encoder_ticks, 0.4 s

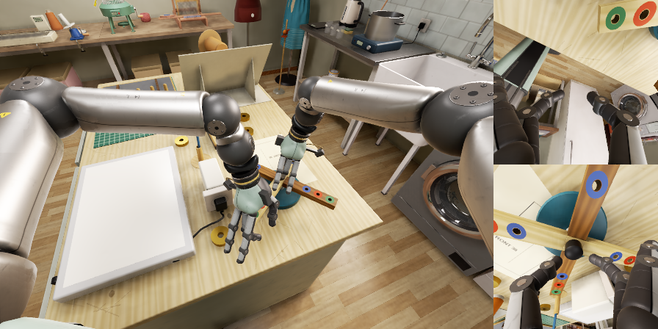R joints 100 7 -120 60 -60 31 -30, 651 -38 123, -4 20 -98, -100 2 5, 41, tips 0 -30 145, 23 99 133, 0 29 147, -23 102 129. L joints 95 30 -96 115 -66 18 -38, 396 4 173, -25 -33 -91, 80 -60 0, 35, tips 0 27 145, 23 -102 129, 0 -25 147, -23 -100 132. Torso joints 933. Base. Head 8 46. Camera 137 12 672, 68 10 -72, 14 -99 0
3186,2129,679,2731,1370,2402,1707,41,0,-30,145,23,99,133,0,29,147,-23,102,129,3129,2386,958,3356,1292,2253,1610,35,0,27,145,23,-102,129,0,-25,147,-23,-100,132,933,0,0,2048,2142,2572

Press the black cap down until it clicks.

3168,2125,674,2720,1381,2394,1704,42,0,-31,145,23,100,131,0,29,147,-23,103,129,3128,2386,958,3356,1292,2253,1610,34,0,26,145,23,-102,129,0,-25,147,-23,-103,129,933,0,0,2048,2141,2572
